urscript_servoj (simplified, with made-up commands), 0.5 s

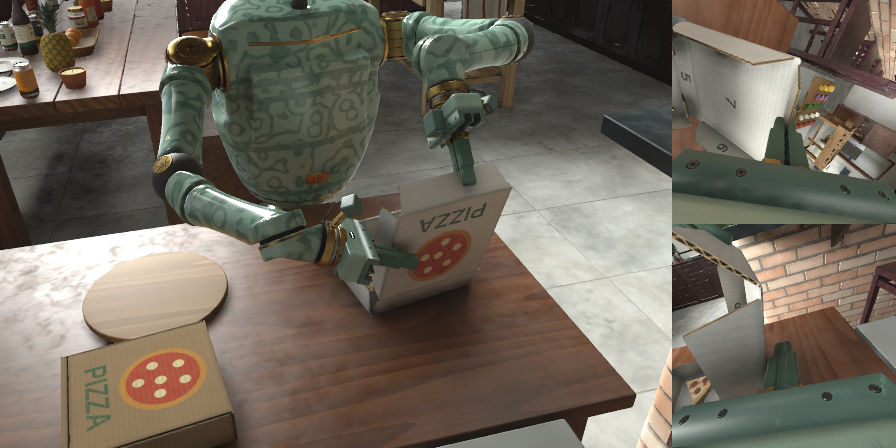R joints 77 24 -57 57 137 -66 130, 690 -59 166, 23 90 -36, 97 -25 0, 0. L joints 111 23 -87 90 84 -84 3, 669 51 275, 69 -16 -70, 71 0 70, 2. Torso joints 243. Base. Camera 1359 -466 718, -78 33 -53, 41 91 -3
right: servoj([1.3481, 0.4144, -0.9885, 0.9874, 2.3963, -1.1551, 2.2649])
right: rq_move(255)
left: servoj([1.9318, 0.4033, -1.5241, 1.5764, 1.4657, -1.4624, 0.0509])
left: rq_move(250)
set_torso([0.243])
set_base([0.000, 0.000, 0.0000])

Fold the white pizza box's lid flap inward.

right: servoj([1.3471, 0.4143, -0.9890, 0.9882, 2.3951, -1.1532, 2.2645])
left: servoj([1.8433, 0.4713, -1.6112, 1.8197, 0.9165, -1.4242, 0.3181])
left: rq_move(255)
